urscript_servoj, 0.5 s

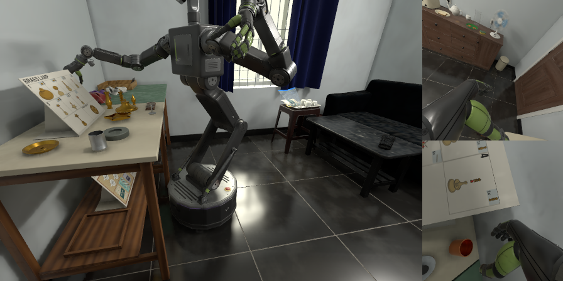R joints 41 60 -17 71 49 -65 -23, 549 -605 954, 4 -41 -91, 99 12 -1, 68, tips 15 7 125, 21 88 126, 4 90 125, -12 92 122, -28 93 108. L joints -40 55 103 141 83 -105 111, 252 461 1162, 75 -32 -57, -17 -94 30, 96, tips 15 12 123, 21 -106 124, 4 -106 125, -13 -107 122, -28 -104 102. Torso joints 416. Base. Camera 721 948 1142, -59 -69 -42, -76 65 -1
servoj([0.7145, 1.0521, -0.2960, 1.2433, 0.8512, -1.1364, -0.4048]) # right
rq_move(75) # right
set_thumb([0.015, 0.007, 0.125]) # right
set_index([0.021, 0.088, 0.126]) # right
set_middle([0.004, 0.090, 0.125]) # right
set_ring([-0.012, 0.092, 0.122]) # right
set_little([-0.028, 0.093, 0.108]) # right
servoj([-0.6987, 0.9629, 1.7946, 2.4668, 1.4487, -1.8326, 1.9457]) # left
rq_move(0) # left
set_thumb([0.015, 0.012, 0.123]) # left
set_index([0.021, -0.106, 0.124]) # left
set_middle([0.004, -0.106, 0.125]) # left
set_ring([-0.013, -0.107, 0.122]) # left
set_little([-0.028, -0.104, 0.102]) # left
set_torso([0.416])
set_base([0.000, 0.000, 0.0000])

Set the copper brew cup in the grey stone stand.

servoj([0.6314, 1.0284, -0.2926, 1.2164, 0.8371, -1.0361, -0.3981]) # right
rq_move(61) # right
set_thumb([0.015, 0.003, 0.124]) # right
set_index([0.021, 0.090, 0.126]) # right
set_middle([0.004, 0.091, 0.125]) # right
set_base([0.000, 0.000, 0.0005])
